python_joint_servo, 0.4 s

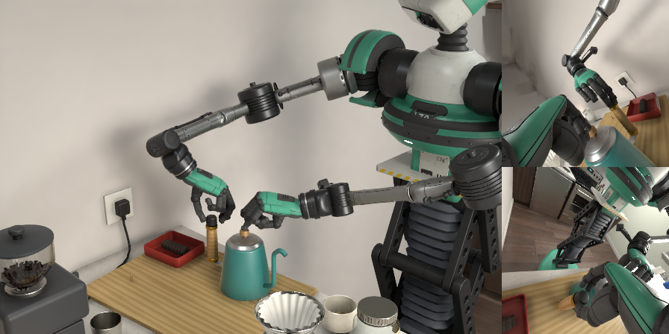R joints 63 45 -62 59 99 -111 -127, 453 -330 166, 0 0 -100, -78 63 0, 29, tips 14 25 124, 24 69 126, 6 69 126, -10 40 66, -22 39 59. L joints 75 9 -112 94 -24 -42 109, 440 -219 172, 44 -48 -76, -51 56 -65, 0, tips 21 -44 80, 17 -51 125, 6 -44 75, -10 -40 66, -22 -39 60. Torso joints 458. Base. Camera 1292 697 811, -64 -68 -37, -72 69 -1
right.servo_j([1.102, 0.790, -1.075, 1.027, 1.723, -1.942, -2.211])
right.gripper.move(0.029)
right.move_thumb(0.014, 0.025, 0.124)
right.move_index(0.024, 0.069, 0.126)
right.move_middle(0.006, 0.069, 0.126)
right.move_ring(-0.010, 0.040, 0.066)
right.move_little(-0.022, 0.039, 0.059)
left.servo_j([1.305, 0.166, -1.953, 1.638, -0.417, -0.740, 1.910])
left.gripper.move(0.000)
left.move_thumb(0.021, -0.044, 0.080)
left.move_index(0.017, -0.051, 0.125)
left.move_middle(0.006, -0.044, 0.075)
left.move_ring(-0.010, -0.040, 0.066)
left.move_little(-0.022, -0.039, 0.060)
torso.move(0.458)
base.move(0.000, 0.000, 0.000)

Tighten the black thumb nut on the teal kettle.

right.servo_j([1.108, 0.778, -1.080, 1.005, 1.714, -1.945, -2.215])
right.gripper.move(0.019)
right.move_thumb(0.015, 0.029, 0.125)
right.move_index(0.024, 0.063, 0.126)
right.move_middle(0.006, 0.063, 0.126)
left.servo_j([1.297, 0.161, -1.958, 1.622, -0.418, -0.731, 1.912])
left.move_thumb(0.021, -0.045, 0.080)
left.move_index(0.017, -0.049, 0.124)
left.move_middle(0.006, -0.043, 0.075)
left.move_ring(-0.010, -0.040, 0.067)
left.move_little(-0.022, -0.039, 0.059)
